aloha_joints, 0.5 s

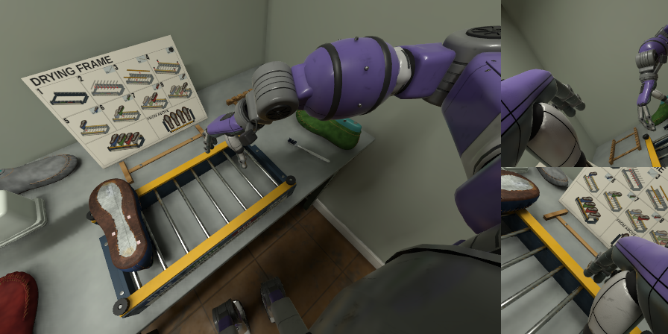R joints 100 55 -93 128 57 -54 47, 414 -76 163, -9 7 -99, 80 60 -3, 94, tips 15 -8 124, 21 101 125, 4 102 125, -13 102 121. L joints 28 55 27 92 131 -90 -60, 402 342 332, 25 -66 -71, -25 66 -71, 93, tips 15 7 125, 21 -100 125, 3 -101 126, -13 -101 122. Torso joints 467. Base. Head -23 57. Camera 133 -27 541, 50 -21 -84, -39 -92 0
[0.494, 0.960, 0.468, 1.609, 2.288, -1.562, -1.049, 0.96, 0.015, 0.007, 0.125, 0.021, -0.100, 0.125, 0.003, -0.101, 0.126, -0.013, -0.101, 0.122, 1.753, 0.959, -1.631, 2.236, 0.997, -0.934, 0.818, 0.98, 0.015, -0.008, 0.124, 0.021, 0.101, 0.125, 0.004, 0.102, 0.125, -0.013, 0.102, 0.121, 0.467, 0.000, 0.000, 0.000, -0.400, 1.001]

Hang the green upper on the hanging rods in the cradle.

[0.494, 0.959, 0.467, 1.609, 2.287, -1.562, -1.050, 0.97, 0.015, 0.007, 0.125, 0.021, -0.101, 0.125, 0.003, -0.102, 0.126, -0.013, -0.101, 0.122, 1.725, 1.155, -1.633, 2.278, 0.853, -1.017, 1.076, 0.99, 0.015, -0.008, 0.124, 0.021, 0.101, 0.125, 0.004, 0.102, 0.125, -0.013, 0.102, 0.121, 0.467, 0.000, 0.000, 0.000, -0.399, 1.001]
